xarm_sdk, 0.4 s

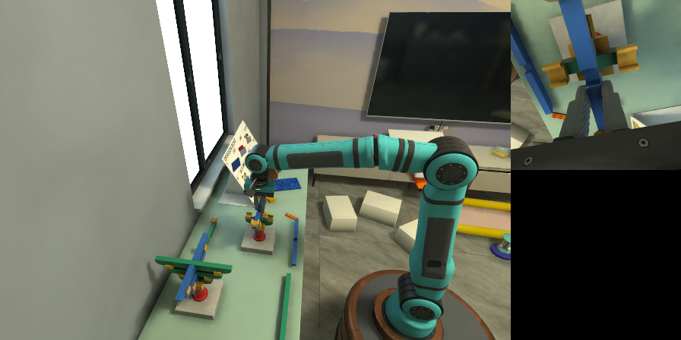R 703 -22 913, 0 0 -100, 99 11 0, 15. Camera 467 758 1639, 25 -79 -56, -95 -30 -2
arm.set_servo_cartesian([703.0, -21.6, 912.7, -179.9, 0.1, 96.3])
arm.set_gripper_position(116)

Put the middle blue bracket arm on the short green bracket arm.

arm.set_servo_cartesian([702.7, -21.4, 902.1, -179.9, 0.1, 96.3])
arm.set_gripper_position(61)
